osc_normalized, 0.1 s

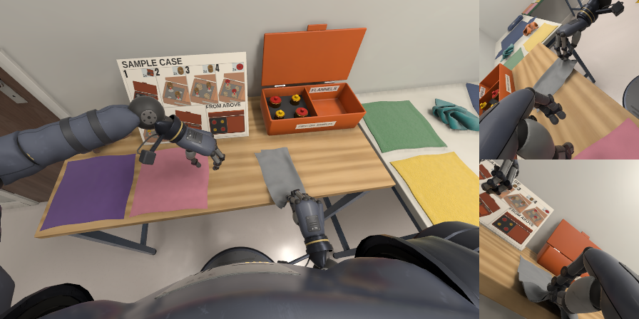R 304 -201 887, 74 0 -67, 67 0 74, 0, tips 14 39 125, 24 48 125, 7 51 126, -10 40 60, -21 40 54. L 418 50 963, -1 -1 -100, 17 99 -1, 36, tips 15 -22 124, 24 -72 125, 7 -72 125, -10 -40 66, -21 -39 60. Base. Head -8 58. Camera 118 -10 1455, 52 -7 -85, -14 -99 0

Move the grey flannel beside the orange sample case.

[0.008, -0.002, 0.038, -0.011, 0.017, 0.001, 0.99, 0.000, 0.000, 0.000, 0.000, 0.000, 0.000, 0.000, 0.000, 0.000, 0.000, 0.005, -0.008, -0.002, 0.005, -0.007, 0.000, 0.000, 0.000, 0.000, 0.000, 0.000, 0.26, 0.000, 0.000, 0.000, 0.000, 0.000, 0.000, 0.000, 0.000, 0.000, 0.000, 0.000, 0.000, 0.000, 0.000, 0.000, 0.000, 0.000, 0.000, 0.000, 0.000]
